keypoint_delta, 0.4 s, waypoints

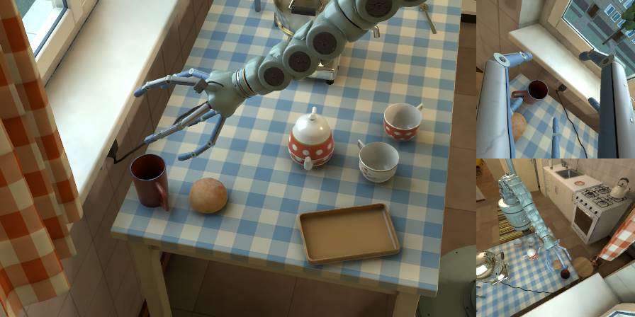R -199 1090 1097, -83 55 10, 29 26 92, 155, tips 0 -84 191, 80 -26 191, 49 68 191, -49 68 191, -80 -26 191. Camera 1327, -3 74 67, 100 4 0

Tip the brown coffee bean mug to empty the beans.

R500600500498499495501501504t500500500i500500500m500500500r500500500l500500500
